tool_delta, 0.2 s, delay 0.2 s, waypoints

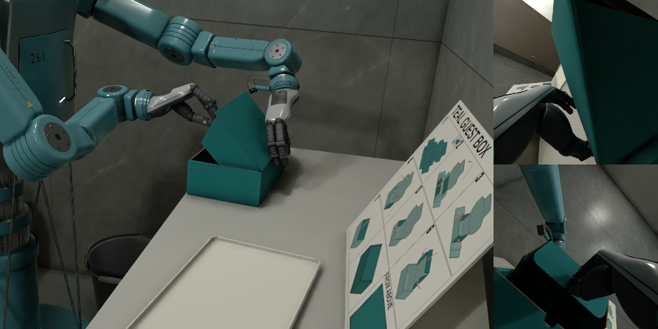R -45 330 1163, 83 53 -18, 52 -85 -12, 0, tips 13 44 124, 21 51 126, 4 51 125. L 108 389 1154, 26 96 -12, 24 5 97, 72, tips 16 -3 124, 22 -91 125, 4 -90 126. Camera 456, 2 34 94, 100 -7 0

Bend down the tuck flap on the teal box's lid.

R501503478506500500505t502493500i500506500m500506500 L502500501500500501503t501502501i502498500m500501500
